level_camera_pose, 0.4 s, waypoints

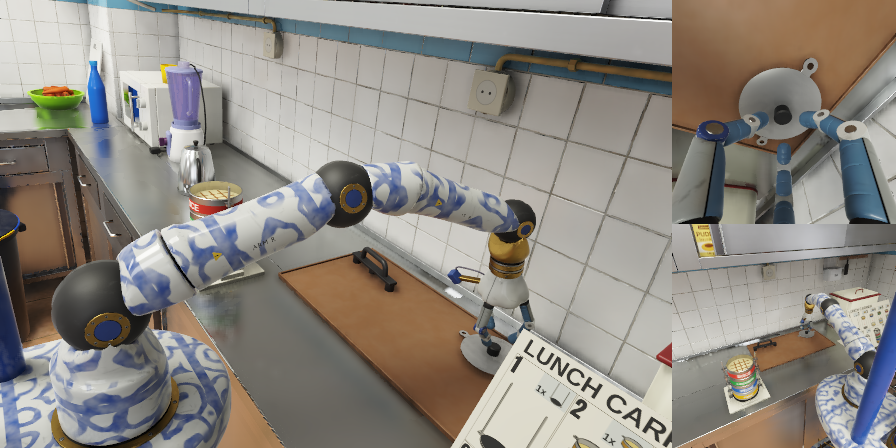R 373 533 721, 16 99 6, 80 -16 58, 41, tips 0 -29 147, 25 14 146, -25 14 146. Base. Camera 600, 4 41 91, 100 -10 0
R593633430516599506580484558041t500500500i500500500m500500500 B500500500

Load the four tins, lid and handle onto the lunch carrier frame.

R594641431516598506580483558041t500500501i500500501m500499501
